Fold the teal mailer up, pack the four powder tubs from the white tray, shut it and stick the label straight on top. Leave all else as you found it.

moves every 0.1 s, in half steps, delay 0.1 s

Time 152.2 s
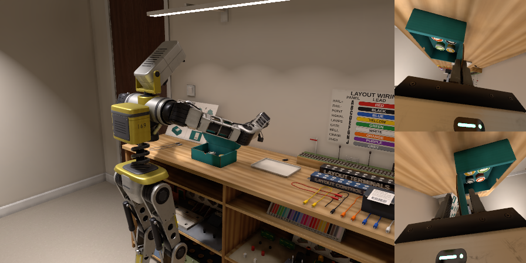C515 R561633672449569551431502428040e554598581 L514633718552570451569499572002e416595722

hold
hold
hold
hold
hold
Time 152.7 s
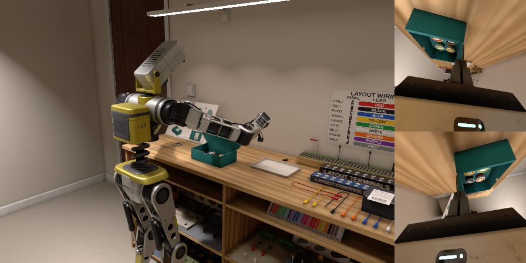C515 R561633672449569551431502428002e554598581 L514633718553570451569498572002e416595722

hold
hold
R501498501
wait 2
R497500497500516500500 L497500497500486500500
R494500494501532499500 L494500494501470499500
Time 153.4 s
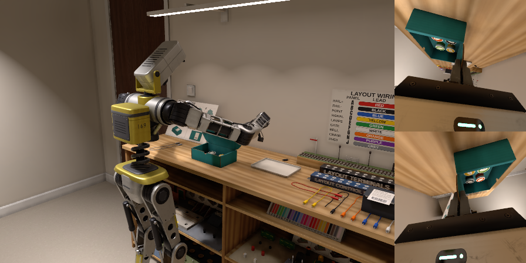C515 R561633673451569553427502431002e554598580 L514633718555570453566498575002e415595722

R490500493503538500500 L493500490501462499500
R490498493503538500500 L493500490501462499500
R490500496501538499500 L494502491500462497500
R492500497501538499500 L494502491500462497500
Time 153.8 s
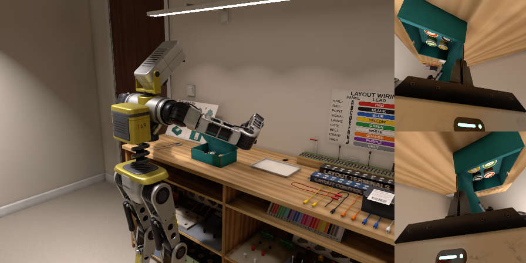C515 R559632671467569565413503451002e553599569 L513633716566569469546497589002e406595723

R492500497503538500500 L496502490500462500500
R493502496503538500500 L497502491500462500500
R492502497503538500500 L499502490500462500500
R490500498503538500500 L499502490499462499500
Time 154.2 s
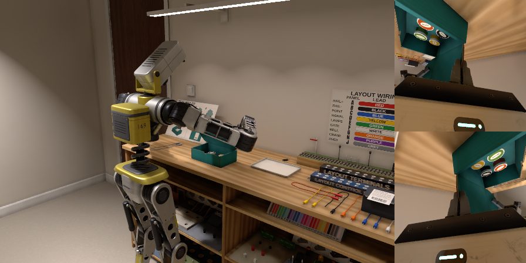C515 R557633671486567573403504478002e552599560 L512633714573567489519496598002e400594723

R490500498501538501500 L499502490499462499500
R490502498501536501500 L499502490499462499500
R489502500503536500500 L500502492500462497500e516522493
R490502501503538500500 L501502493500462497500
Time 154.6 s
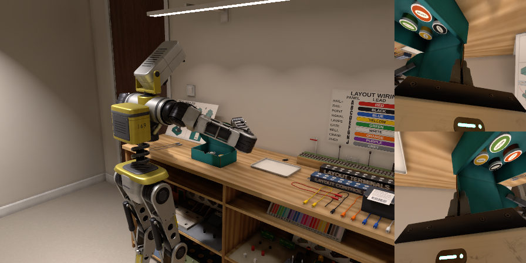C515 R555633670507566575400504506002e551599557 L511633712575566510490496599002e399598722

R490504501504538499500 L502504490501464496500
R489504500507536496500 L500504489504464493500
R487504498510534496500 L500504489504464490500
R489504500510534496500e483538520 L500504489504466490500
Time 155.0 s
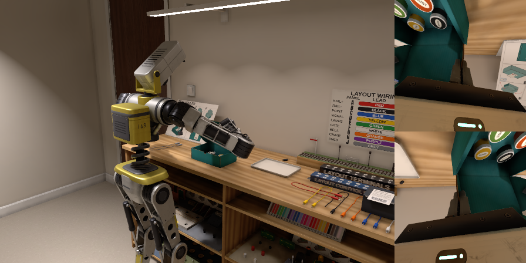C515 R553633670529562573406505533002e549605558 L511633710572562532463495593002e404604719

R490504501511536497500e481542527 L502506490504466490500
R490506501511536497500 L502506490503466489500
R490506501511534497500 L502508490503464489500
R489506500514534497500 L502508490504464487500
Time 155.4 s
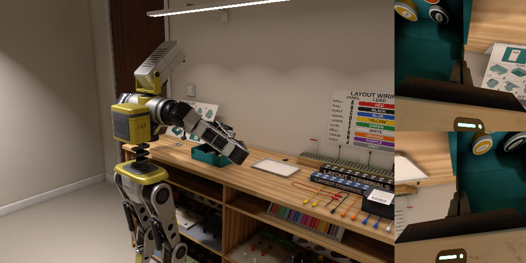C515 R550634670552553567420503560002e543617565 L511634707565554554437498578002e414615713

R487512498520534492500 L499512487509468480500e531536466
R484516496527530485500 L494516486516472473500e519536465
R486516491527518482500 L492516486520482472500
R487516490524506479500 L490516487521494476500
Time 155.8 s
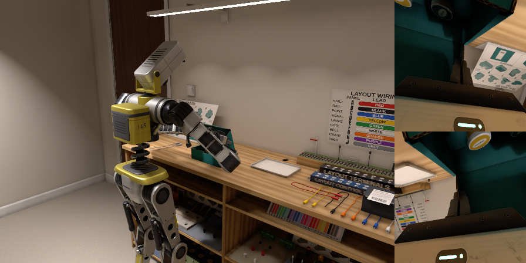C515 R547636669569535563434497575002e535627568 L510636704560536571423504563002e418623705

R492516491521500479500 L492516491523500480500
R492516491521498479500e485510476 L492516491523502480500
R493518490519494476500e492502474 L492516494526506483500
R496518490513490476500 L492516494526510486500
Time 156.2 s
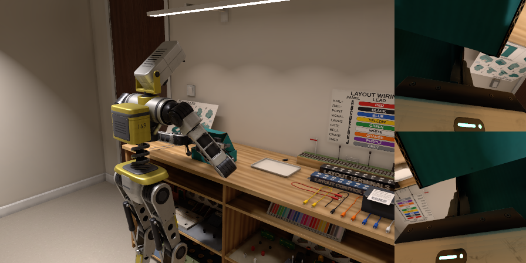C515 R546639667572513568432496573002e531629562 L509640703565513574425504566002e414626703

R497512494506492483500 L494510497516508493500
hold
hold
hold
R500500500500500500500
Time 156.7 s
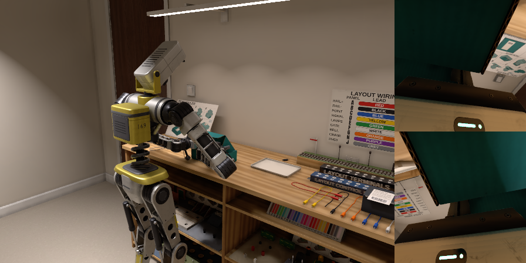C515 R546640666570505571429499570002e531629560 L508641702568506573427501568002e412626703

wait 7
R500500500500500500520
hold
hold
hold
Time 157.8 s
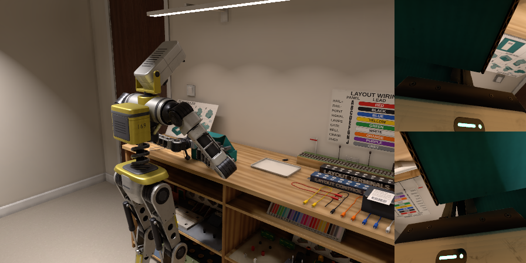C515 R545640666570506571429499570022e531629560 L508641702568506573427501568002e412626703

R493500493
R464498466501504501500
R440496441500504503500
R450496434494498503500
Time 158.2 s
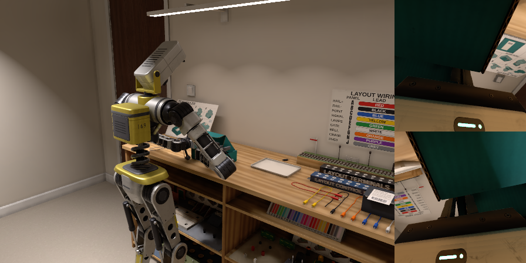C515 R540640662571506570430498571022e528630555 L508641702568506573427501568002e412626703

R481494440489490500500e519460442
R513494451480484500500
R534492464475478500500
R538488479472476500500
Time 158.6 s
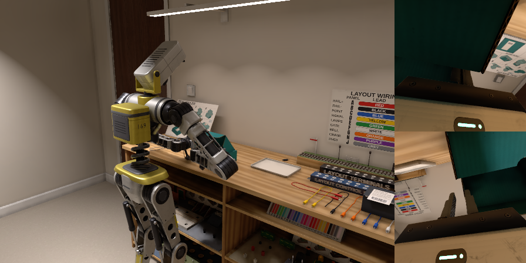C515 R538639650565515575424505565022e535617543 L508641702568506573427501568002e412626703

R533484490472476500504
R527482502472476503500
R523480509472476503500
R520476512470476501500
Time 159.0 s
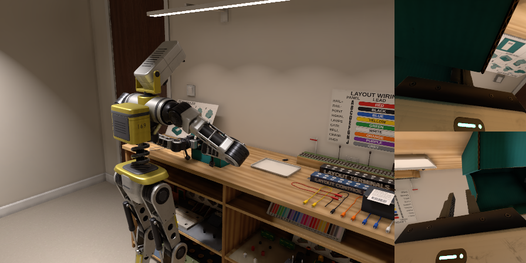C515 R545636648550532580413517547026e543601538 L508641702568506573427501568002e412626703

R518476513470476501504
R518476513472476503500
R520478512470478504500 L500502500501500501500
R517478511469478503500 L499502501503504503500
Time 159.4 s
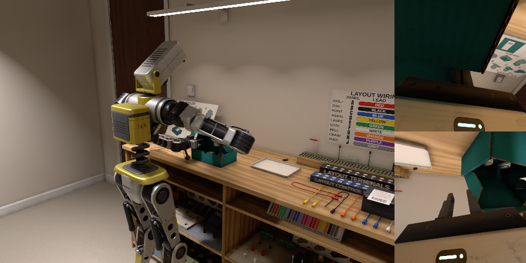C515 R549630651536549579407524527030e547590539 L508641702568506573427501568002e412626703

R511476511470476501505 L499502501506508506500
R504474510472476503500
R498474510470476504504
R490472510470476504500
